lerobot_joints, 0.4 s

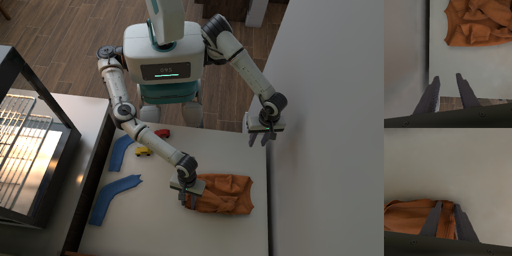R joints 90 -11 -97 39 -96 75 -103, 630 51 747, 27 0 -96, -41 -90 -12, 31. L joints 150 -14 146 100 33 62 137, 447 349 897, 5 0 -100, -3 -100 0, 40. Torso joints 195. Base. Camera 882 26 1829, -49 6 -87, 9 100 1
{"right_j1.pos": 90.1, "right_j2.pos": -10.8, "right_j3.pos": -97.4, "right_j4.pos": 38.8, "right_j5.pos": -96.3, "right_j6.pos": 75.4, "right_j7.pos": -103.3, "right_grip.pos": 24, "left_j1.pos": 149.5, "left_j2.pos": -14.0, "left_j3.pos": 145.6, "left_j4.pos": 100.1, "left_j5.pos": 32.8, "left_j6.pos": 61.6, "left_j7.pos": 137.1, "left_grip.pos": 31, "t1.pos": 194.9, "forward.pos": 0.0, "left.pos": 0.0, "turn_left.pos": 0.0}

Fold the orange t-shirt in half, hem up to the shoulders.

{"right_j1.pos": 89.6, "right_j2.pos": -11.5, "right_j3.pos": -97.3, "right_j4.pos": 37.3, "right_j5.pos": -96.1, "right_j6.pos": 75.0, "right_j7.pos": -103.9, "right_grip.pos": 15, "left_j1.pos": 149.4, "left_j2.pos": -13.9, "left_j3.pos": 145.6, "left_j4.pos": 100.0, "left_j5.pos": 32.8, "left_j6.pos": 61.7, "left_j7.pos": 137.1, "left_grip.pos": 31, "t1.pos": 194.7, "forward.pos": 0.0, "left.pos": 0.0, "turn_left.pos": 0.0}
